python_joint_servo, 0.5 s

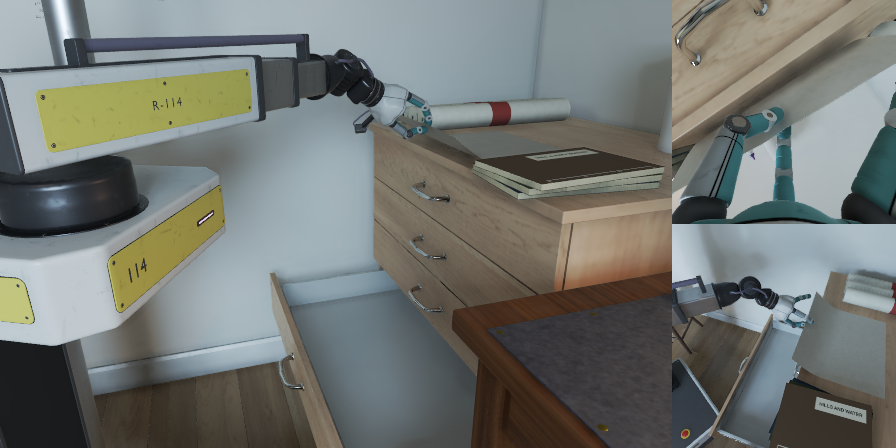R joints -71 82 82 -40 -42 26, 410 706 902, 66 55 -51, 11 60 79, 71, tips 0 -9 147, 97 56 127, -8 5 147. Torso joints 548. Camera 462 -471 1100, -20 91 -35, 98 21 -2
arm.servo_j([-1.235, 0.082, 0.082, -0.707, -0.738, 0.462])
arm.gripper.move(0.071)
arm.move_thumb(0.000, -0.009, 0.147)
arm.move_index(0.097, 0.056, 0.127)
arm.move_middle(-0.008, 0.005, 0.147)
torso.move(0.548)

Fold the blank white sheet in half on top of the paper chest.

arm.servo_j([-1.235, 0.081, 0.081, -0.716, -0.734, 0.469])
arm.gripper.move(0.069)
arm.move_thumb(0.000, -0.008, 0.147)
arm.move_middle(-0.006, 0.004, 0.146)
torso.move(0.606)
